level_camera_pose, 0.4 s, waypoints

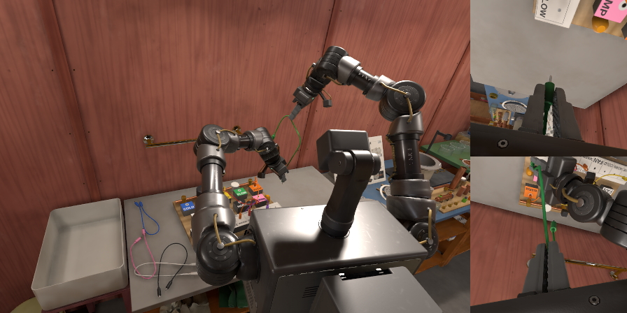R 258 385 988, -32 92 22, -56 0 -83, 2. L 269 694 994, 48 84 26, -48 -1 88, 11. Camera 922, 4 51 86, 100 -7 0
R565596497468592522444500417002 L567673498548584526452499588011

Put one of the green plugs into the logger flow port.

R565622496468592522444500417000 L564695496544586524452500588000
